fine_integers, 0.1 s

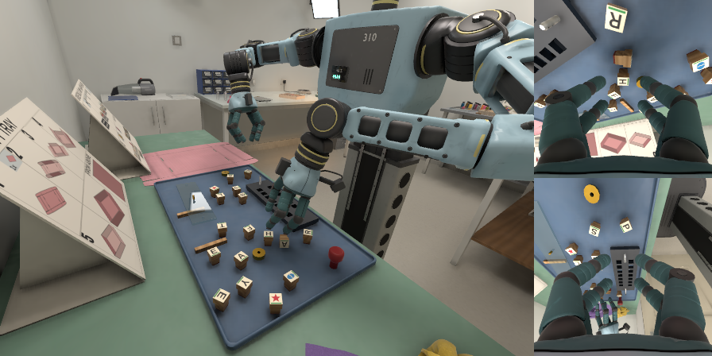R 334 -180 152, 0 34 -94, -100 0 0, 30, tips 19 -23 131, 19 23 131, -19 23 131, -19 -23 131. L 420 134 80, 30 -17 -94, 49 87 0, 42, tips 18 29 131, 19 -29 131, -19 -29 131, -19 29 132. Base. Camera 671 471 374, -49 -75 -44, -85 52 6
33357,-17980,15197,-20322,20339,3628,2953,1858,-2289,13128,1857,2284,13090,-1857,2341,13138,-1857,-2283,13086,41966,13416,7971,7056,27083,-1284,4154,1848,2873,13122,1857,-2901,13066,-1857,-2875,13122,-1857,2912,13150,0,0,0

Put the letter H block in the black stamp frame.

33355,-17978,15199,-20323,20338,3619,2980,1858,-2312,13133,1857,2353,13145,-1857,2330,13143,-1857,-2260,13086,41912,13376,6294,7013,27086,-1262,4175,1846,2921,13056,1857,-2930,13066,-1857,-2879,13043,-1857,2901,13157,-5,-7,-1
